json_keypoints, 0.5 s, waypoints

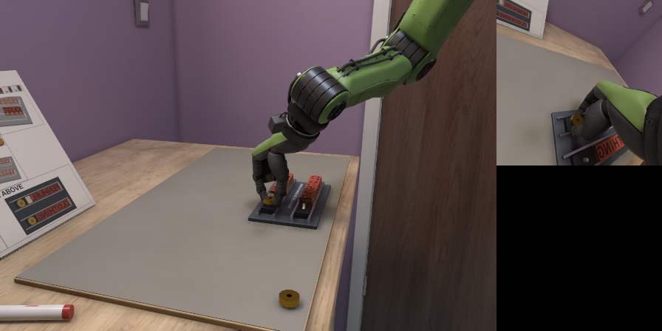R 280 -431 44, 0 2 -100, -1 -100 -2, 11, tips 14 29 124, 16 64 125, 7 45 63, -11 43 56. Base. Camera 711 135 320, -53 -79 -29, -83 56 0
{"arm": {"points": [280.2, -433.6, 164.1, 280.2, -416.0, 44.5, 279.9, -446.6, 43.9], "thumb": [13.8, 28.7, 123.9], "index": [16.4, 64.1, 125.2], "middle": [6.9, 44.6, 63.0], "ring": [-10.7, 43.0, 55.8]}, "base": [0.0, 0.0, 0.000]}

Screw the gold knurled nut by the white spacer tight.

{"arm": {"points": [280.3, -432.6, 163.4, 269.4, -416.2, 43.6, 290.4, -447.5, 43.3], "thumb": [12.8, 24.3, 124.3], "index": [16.1, 68.4, 125.5], "middle": [6.9, 44.2, 63.3], "ring": [-9.6, 42.3, 56.4]}}
